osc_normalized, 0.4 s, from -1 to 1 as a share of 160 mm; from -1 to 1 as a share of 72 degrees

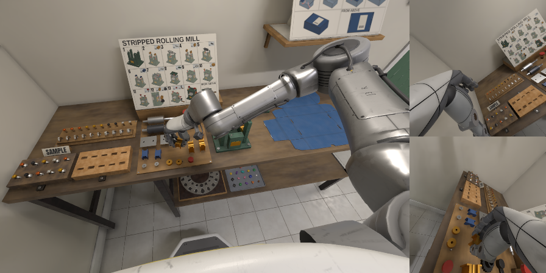R 516 36 83, 0 0 -100, 35 94 0, 17, tips 16 34 134, 25 67 135, 7 67 135, -11 66 132. L 435 518 445, 0 0 -100, -100 0 0, 104, tips 9 10 133, 25 -112 135, 6 -113 135, -11 -113 131. Base. Head -9 51. Camera 130 -9 602, 61 -10 -78, -16 -99 0

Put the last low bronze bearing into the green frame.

[0.115, -0.467, 0.310, -0.004, 0.004, 0.120, 0.95, 0.000, 0.000, 0.000, 0.000, 0.000, 0.000, 0.000, 0.000, 0.000, 0.000, 0.000, 0.000, -0.001, -0.003, 0.001, 0.000, 0.000, 0.000, -1.00, 0.000, 0.000, 0.000, 0.000, 0.000, 0.000, 0.000, 0.000, 0.000, 0.000, 0.000, 0.000, 0.000, 0.000, 0.000, 0.000, 0.000]
